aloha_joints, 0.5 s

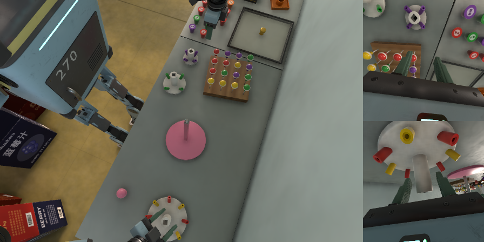R joints 64 63 -72 78 125 -43 -75, 524 -358 862, 36 63 -69, -87 49 -1, 56. L joints 55 62 -39 111 72 -103 38, 414 373 968, 0 0 -100, 0 100 0, 50. Torso joints 492. Base. Camera 532 -232 1609, -13 29 -95, 93 37 -1
[0.959, 1.076, -0.679, 1.945, 1.263, -1.792, 0.664, 0.45, 1.112, 1.092, -1.265, 1.355, 2.186, -0.757, -1.317, 0.51, 0.492, 0.000, 0.000, 0.000]

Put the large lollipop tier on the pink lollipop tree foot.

[0.959, 1.076, -0.679, 1.944, 1.263, -1.792, 0.664, 0.45, 1.112, 1.091, -1.265, 1.353, 2.185, -0.756, -1.317, 0.20, 0.492, 0.000, 0.000, 0.000]
